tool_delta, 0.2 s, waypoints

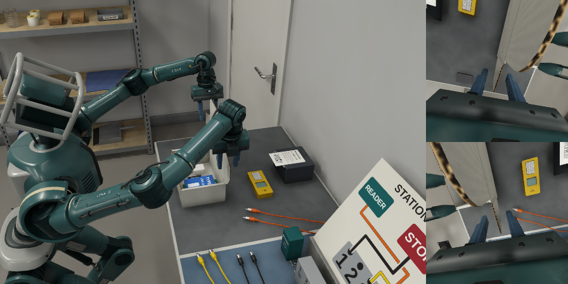R 45 748 962, -4 98 17, 97 0 23, 40. L -18 745 1240, 4 99 -16, -97 0 -24, 40. Base. Camera 1796, 0 57 82, 100 0 0

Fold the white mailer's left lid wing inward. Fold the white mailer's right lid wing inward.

R500501500500500500460 L500500500501500500460 B500500500
